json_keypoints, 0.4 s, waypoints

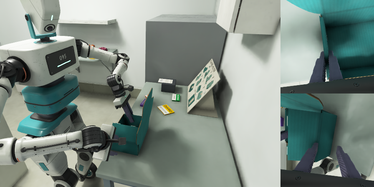R 470 -166 71, 0 64 -77, 0 -77 -64, 52. L 469 82 44, 39 0 -92, -1 -100 0, 9. Base. Camera 728 -693 650, -23 85 -47, 97 26 0
{"right": {"points": [469.3, -243.2, 163.5, 469.7, -138.6, 94.5, 469.6, -193.7, 48.4]}, "left": {"points": [422.2, 82.0, 154.5, 468.6, 67.8, 43.8, 468.9, 96.6, 43.9]}, "base": [0.0, 0.0, 0.000]}

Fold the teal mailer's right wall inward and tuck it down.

{"right": {"points": [468.8, -212.8, 163.6, 470.9, -105.9, 98.4, 472.1, -159.4, 50.4]}, "left": {"points": [423.8, 82.0, 147.5, 468.3, 69.6, 36.1, 468.5, 94.0, 36.1]}, "base": [0.2, 0.0, 0.000]}
